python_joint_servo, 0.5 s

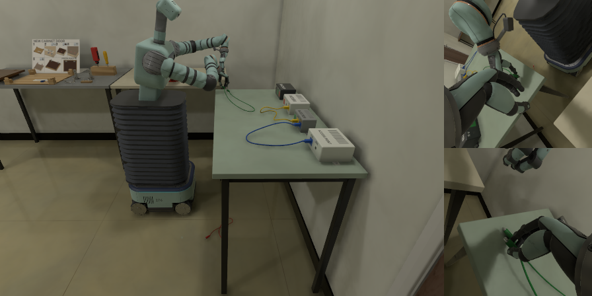R joints 81 2 -61 89 64 -111 100, 450 188 846, 1 -1 -100, 90 43 0, 8, tips 13 28 104, 20 49 105, 5 48 105. L joints 46 83 -20 109 144 -104 -31, 448 319 928, 11 16 -98, 14 97 17, 21, tips 13 -23 104, 20 -58 105, 6 -57 105. Torso joints 167. Base. Camera 428 -1546 1343, 1 87 -50, 100 -1 0
right.servo_j([1.407, 0.031, -1.066, 1.558, 1.115, -1.936, 1.747])
right.gripper.move(0.008)
right.move_thumb(0.013, 0.028, 0.104)
right.move_index(0.020, 0.049, 0.105)
right.move_middle(0.005, 0.048, 0.105)
left.servo_j([0.809, 1.445, -0.342, 1.901, 2.519, -1.812, -0.541])
left.gripper.move(0.021)
left.move_thumb(0.013, -0.023, 0.104)
left.move_index(0.020, -0.058, 0.105)
left.move_middle(0.006, -0.057, 0.105)
torso.move(0.167)
base.move(0.000, 0.000, 0.000)

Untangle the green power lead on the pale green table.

right.servo_j([1.303, 0.351, -0.962, 1.945, 1.276, -1.903, 1.512])
right.gripper.move(0.000)
right.move_thumb(0.014, 0.039, 0.101)
right.move_index(0.019, 0.045, 0.104)
right.move_middle(0.004, 0.043, 0.103)
left.servo_j([1.109, 1.195, -0.619, 1.842, 2.567, -2.151, -0.665])
left.gripper.move(0.014)
left.move_thumb(0.013, -0.030, 0.103)
left.move_index(0.019, -0.054, 0.104)
left.move_middle(0.005, -0.054, 0.104)
